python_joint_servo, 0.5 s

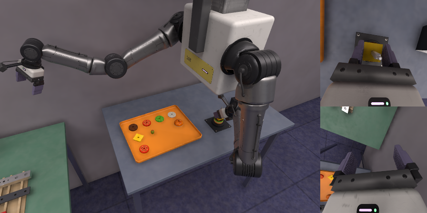R joints 63 0 10 54 -11 -90 136, 767 -290 389, 44 -8 -89, 51 -80 33, 94. L joints 4 21 -130 115 -35 -62 -140, -153 -32 81, -2 -67 -74, -100 2 0, 47. Torso joints 558. Base. Camera 525 584 846, -32 -70 -64, -91 41 0
right.servo_j([1.105, -0.008, 0.168, 0.942, -0.188, -1.567, 2.365])
right.gripper.move(0.094)
left.servo_j([0.075, 0.363, -2.261, 2.008, -0.617, -1.083, -2.436])
left.gripper.move(0.047)
torso.move(0.558)
base.move(0.000, 0.000, 0.000)

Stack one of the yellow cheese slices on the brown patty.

left.gripper.move(0.069)
